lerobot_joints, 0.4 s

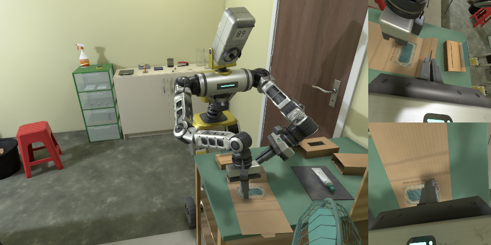R joints 63 15 -46 62 -134 94 41, 604 -143 15, 20 6 -98, -18 -98 -10, 0. L joints 69 5 -47 53 -89 92 -60, 525 -46 96, -24 -67 -70, -97 22 12, 5. Torso joints 339. Base. Camera 1185 -507 638, -87 22 -44, 26 96 -4
{"right_j1.pos": 62.9, "right_j2.pos": 15.2, "right_j3.pos": -45.7, "right_j4.pos": 62.4, "right_j5.pos": -134.2, "right_j6.pos": 94.2, "right_j7.pos": 41.3, "right_grip.pos": 0, "left_j1.pos": 68.9, "left_j2.pos": 5.3, "left_j3.pos": -47.3, "left_j4.pos": 52.7, "left_j5.pos": -88.9, "left_j6.pos": 91.5, "left_j7.pos": -59.9, "left_grip.pos": 5, "t1.pos": 338.9, "forward.pos": 0.0, "left.pos": 0.0, "turn_left.pos": 0.0}

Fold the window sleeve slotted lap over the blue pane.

{"right_j1.pos": 62.1, "right_j2.pos": 14.8, "right_j3.pos": -46.1, "right_j4.pos": 61.0, "right_j5.pos": -134.3, "right_j6.pos": 93.0, "right_j7.pos": 40.8, "right_grip.pos": 0, "left_j1.pos": 68.9, "left_j2.pos": 5.6, "left_j3.pos": -47.3, "left_j4.pos": 52.9, "left_j5.pos": -88.6, "left_j6.pos": 92.1, "left_j7.pos": -60.3, "left_grip.pos": 41, "t1.pos": 338.1, "forward.pos": 0.0, "left.pos": -0.1, "turn_left.pos": 0.0}
